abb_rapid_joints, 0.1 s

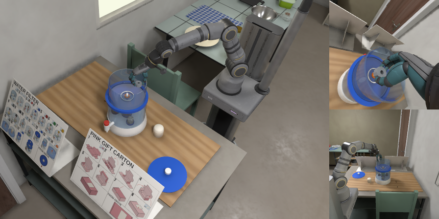R joints 41 23 12 83 -17 39 20, 525 -289 331, 1 0 -100, 75 -66 1, 26, tips 13 20 104, 20 58 105, 5 58 105. Torso joints 578. Base. Camera 1317 350 1317, -57 -34 -75, -61 78 11
MoveAbsJ [40.9,22.9,12.3,82.8,-16.8,38.8,20.0], vmax, fine, tool0;
g_MoveTo 25.8;
Set_thumb [13.1,19.5,104.1];
Set_index [20.4,57.9,105.1];
Set_middle [5.1,58.0,104.9];
Set_torso [578.0];
Set_base [0.0,0.0,0.0];

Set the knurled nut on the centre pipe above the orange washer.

MoveAbsJ [42.2,33.1,11.3,77.0,-20.9,34.3,23.2], vmax, fine, tool0;
g_MoveTo 10.8;
Set_thumb [13.8,28.5,102.2];
Set_index [19.7,53.3,104.1];
Set_middle [5.0,53.4,103.3];
Set_base [0.1,0.0,0.0];
